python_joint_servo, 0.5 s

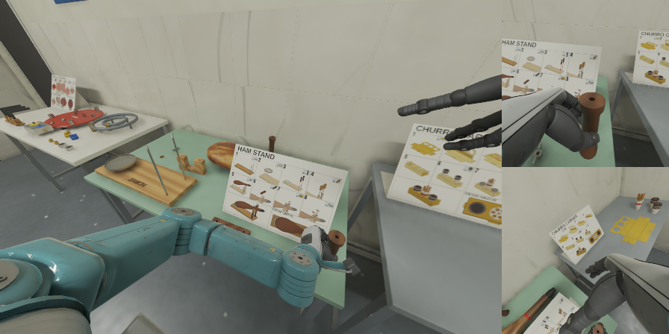R joints 119 34 -73 107 -102 104 -22, 523 -118 496, 50 55 -67, 36 -83 -42, 96, tips 15 -12 123, 21 106 124, 4 106 125. L joints 55 16 -85 113 -5 -86 136, 465 -57 138, 36 -61 -71, -86 -51 0, 26, tips 15 -25 124, 21 -66 125, 4 -65 125. Torso joints 305. Base. Head 26 37. Camera 147 38 614, 72 35 -61, 43 -90 0
right.servo_j([2.075, 0.597, -1.279, 1.864, -1.783, 1.812, -0.387])
right.gripper.move(0.096)
right.move_thumb(0.015, -0.012, 0.123)
right.move_index(0.021, 0.106, 0.124)
right.move_middle(0.004, 0.106, 0.125)
left.servo_j([0.957, 0.280, -1.481, 1.968, -0.087, -1.497, 2.371])
left.gripper.move(0.026)
left.move_thumb(0.015, -0.025, 0.124)
left.move_index(0.021, -0.066, 0.125)
left.move_middle(0.004, -0.065, 0.125)
torso.move(0.305)
base.move(0.000, 0.000, 0.000)
head.move(0.450, 0.650)

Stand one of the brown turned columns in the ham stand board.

right.servo_j([2.074, 0.597, -1.280, 1.864, -1.784, 1.811, -0.387])
left.servo_j([0.975, 0.428, -1.404, 2.125, -0.035, -1.651, 2.412])
left.gripper.move(0.011)
left.move_thumb(0.016, -0.042, 0.120)
left.move_index(0.020, -0.056, 0.122)
left.move_middle(0.004, -0.057, 0.123)
head.move(0.449, 0.650)
